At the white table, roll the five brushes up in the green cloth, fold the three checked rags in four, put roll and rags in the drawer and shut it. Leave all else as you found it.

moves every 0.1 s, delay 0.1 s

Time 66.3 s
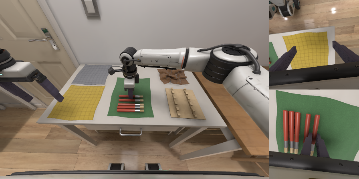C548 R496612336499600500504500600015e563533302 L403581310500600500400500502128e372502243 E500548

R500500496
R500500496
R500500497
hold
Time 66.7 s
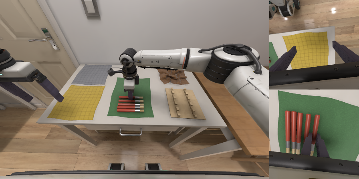C548 R496613334499600500504500600015e563533302 L403581310500600500400500502128e372502243 E500548

hold
hold
R500500500500500500510
R500500500500500500505
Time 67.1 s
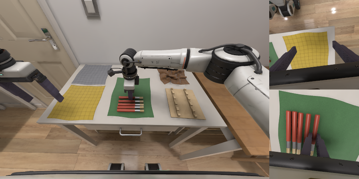C548 R496613334499600500504500600015e563533302 L403581310500600500400500502128e372502243 E500548

hold
hold
hold
hold
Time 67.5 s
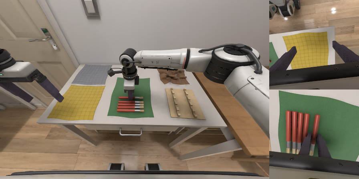C548 R496613334499600500504500600020e563533302 L403581310500600500400500502128e372502243 E500548

hold
hold
R500499500
R500497500
R500492500
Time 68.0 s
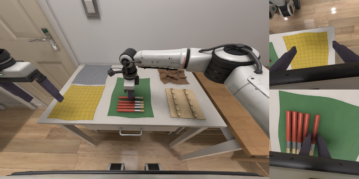C548 R496612334499600500504500600020e563533302 L403581310500600500400500502128e372502243 E500548

R501488500
R501486500
R500487500500499499500
R500491500
